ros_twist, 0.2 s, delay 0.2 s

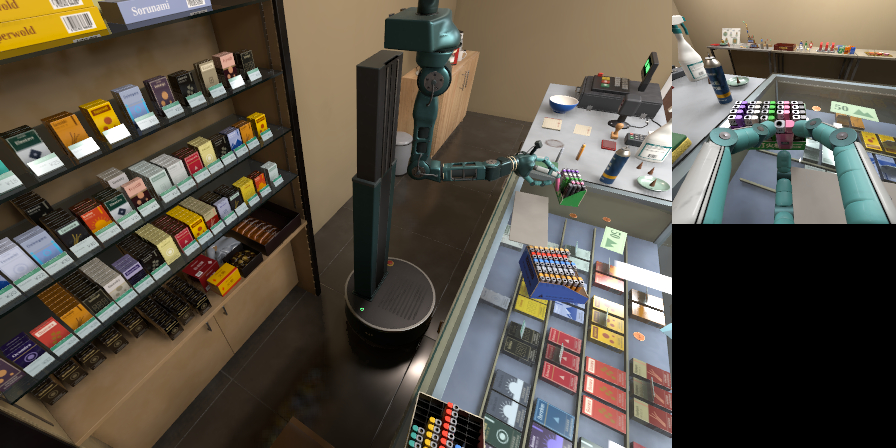R 537 185 1102, 93 23 -27, 8 -87 -48, 31, tips 0 -19 152, 18 10 152, -28 16 152. Base. Camera 386 -1114 1826, -41 62 -67, 86 51 -5

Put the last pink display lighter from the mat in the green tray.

twist: {linear: {x: 0.021, y: 0.009, z: 0.001}, angular: {x: 0.08, y: -0.06, z: 0.02}}
gripper: {position: 0.017}
thumb: {thumb_x: 0.000, thumb_y: 0.000, thumb_z: 0.000}
index: {index_x: 0.000, index_y: 0.000, index_z: 0.000}
middle: {middle_x: 0.000, middle_y: 0.000, middle_z: 0.000}
cmd_vel: {linear: {x: 0.000, y: 0.000}, angular: {z: 0.00}}
